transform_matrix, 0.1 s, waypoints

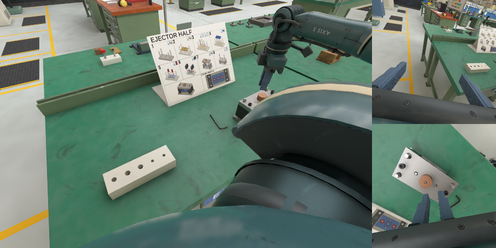R 258 -636 166, 0 0 -100, -59 81 0, 18. L 277 391 265, 79 -53 -32, -56 -83 0, 110. Base. Head -46 45. Camera 86 -58 498, 49 -50 -71, -72 -70 0
right matrix: -0.811 -0.585 0.004 0.258 -0.585 0.811 0.004 -0.636 -0.006 0.001 -1.000 0.166; gripper: 0.018
left matrix: 0.262 -0.560 0.786 0.277 -0.178 -0.828 -0.531 0.391 0.949 0.000 -0.317 0.265; gripper: 0.110
base: 0.000 0.000 0.000
head: -0.797 0.787

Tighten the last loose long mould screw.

right matrix: -0.652 -0.759 -0.002 0.246 -0.759 0.652 -0.004 -0.691 0.005 -0.001 -1.000 0.169
left matrix: 0.262 -0.560 0.786 0.278 -0.178 -0.828 -0.531 0.390 0.948 -0.001 -0.317 0.265
base: 0.000 0.000 0.001
head: -0.794 0.787
